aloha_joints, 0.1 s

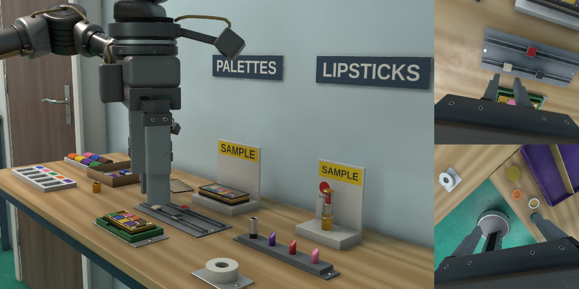R joints 140 38 -128 109 -75 34 153, 480 -323 1082, 0 0 -100, 0 -100 0, 110. L joints 109 27 -121 92 -67 17 -2, 570 253 899, -1 0 -100, 42 -91 0, 30. Torso joints 675. Camera 409 -807 1207, 28 94 -19, 96 -29 0
[1.904, 0.474, -2.116, 1.599, -1.174, 0.290, -0.038, 0.27, 2.446, 0.667, -2.231, 1.909, -1.305, 0.598, 2.667, 1.00, 0.675]

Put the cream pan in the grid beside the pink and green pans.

[1.880, 0.461, -2.139, 1.528, -1.156, 0.292, -0.090, 0.27, 2.447, 0.667, -2.231, 1.909, -1.306, 0.599, 2.667, 1.00, 0.675]
